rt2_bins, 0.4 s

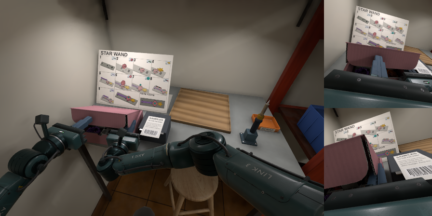R 570 68 899, 96 -28 -4, -28 -96 -3, 2. L 545 224 954, 91 -39 -16, -40 -92 -1, 0. Base. Head -6 38. Camera 114 -9 1327, 78 -8 -61, -11 -99 0

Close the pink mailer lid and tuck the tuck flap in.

0 128 128 128 128 128 128 255 130 127 128 127 126 128 255 128 128 128 128 128
